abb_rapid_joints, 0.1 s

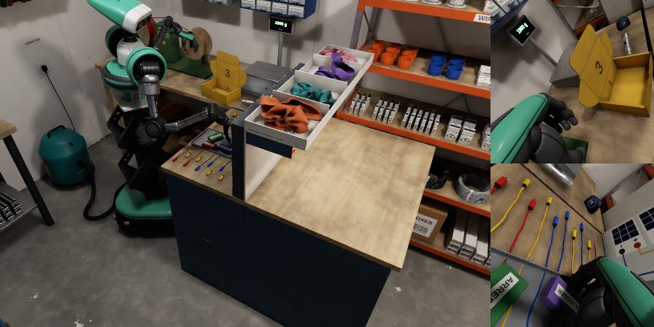R joints -8 17 48 114 42 -84 -46, 334 -519 902, 3 -17 -99, 99 17 0, 35, tips 15 20 124, 21 71 126, 4 71 125, -12 67 121, -28 67 109. L joints 28 26 2 130 44 -108 3, 437 217 1100, 7 -2 -100, -91 41 -7, 35, tips 15 -22 124, 21 -71 126, 4 -72 125, -12 -72 121, -27 -74 109. Torso joints 318. Base. Camera -411 -1876 1982, 40 66 -63, 86 -51 1
T_ROB_R: MoveAbsJ [-8.3,16.9,48.5,114.4,42.5,-84.5,-45.7], vmax, fine, tool0;
T_ROB_R: g_MoveTo 35.4;
T_ROB_R: Set_thumb [15.3,20.4,124.4];
T_ROB_R: Set_index [20.7,70.6,125.7];
T_ROB_R: Set_middle [3.9,71.0,125.5];
T_ROB_R: Set_ring [-12.4,66.9,121.5];
T_ROB_R: Set_little [-27.9,67.2,108.8];
T_ROB_L: MoveAbsJ [28.2,26.3,2.2,129.9,44.0,-108.2,3.0], vmax, fine, tool0;
T_ROB_L: g_MoveTo 34.5;
T_ROB_L: Set_thumb [14.9,-22.0,124.0];
T_ROB_L: Set_index [20.7,-71.4,125.7];
T_ROB_L: Set_middle [4.0,-71.5,125.1];
T_ROB_L: Set_ring [-12.4,-72.4,121.4];
T_ROB_L: Set_little [-27.5,-73.8,109.2];
Set_torso [318.4];
Set_base [0.0,0.0,0.0];

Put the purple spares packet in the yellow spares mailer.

T_ROB_R: MoveAbsJ [-5.0,21.4,46.8,114.7,44.6,-89.1,-43.9], vmax, fine, tool0;
T_ROB_R: g_MoveTo 19.7;
T_ROB_R: Set_thumb [15.8,32.0,122.4];
T_ROB_R: Set_index [20.4,63.6,124.4];
T_ROB_R: Set_middle [4.0,68.1,124.7];
T_ROB_R: Set_ring [-12.9,66.7,121.2];
T_ROB_R: Set_little [-27.9,67.1,108.8];
T_ROB_L: MoveAbsJ [28.3,26.3,2.2,129.8,44.0,-108.1,3.0], vmax, fine, tool0;
T_ROB_L: g_MoveTo 34.8;
T_ROB_L: Set_thumb [14.7,-22.0,124.0];
T_ROB_L: Set_middle [4.1,-70.7,125.1];
T_ROB_L: Set_ring [-12.4,-71.6,122.0];
T_ROB_L: Set_little [-27.8,-73.2,109.1];
Set_base [-0.1,-0.2,0.0];
